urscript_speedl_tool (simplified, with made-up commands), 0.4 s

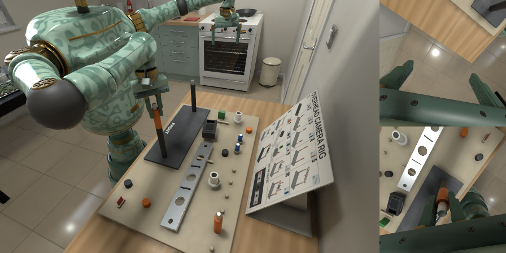R -137 386 538, 6 99 -15, -92 -1 -39, 23. L 164 309 1025, 1 100 7, -100 1 4, 110. Base. Camera 632, -3 64 77, 100 5 0

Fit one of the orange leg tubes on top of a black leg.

right: speedl(in_tool([0.002, 0.000, -0.011, -0.01, 0.00, 0.00]), a=5)
right: rq_move(172)
left: speedl(in_tool([0.000, 0.000, 0.000, 0.00, 0.00, 0.00]), a=5)
left: rq_move(0)
set_base([0.000, 0.000, 0.000])
